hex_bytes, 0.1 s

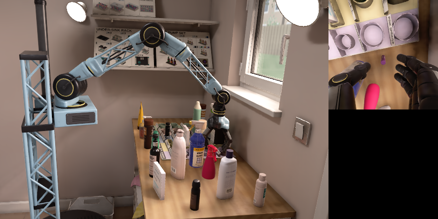R 302 551 1355, 0 100 0, 99 0 -11, 68, tips 0 -47 176, 30 44 178, 0 45 178, -30 44 179. Camera 644, 1 25 97, 100 -4 0

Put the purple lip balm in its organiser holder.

8007FF84D8008008008FE8008168008007EA8008007E98008007E9800
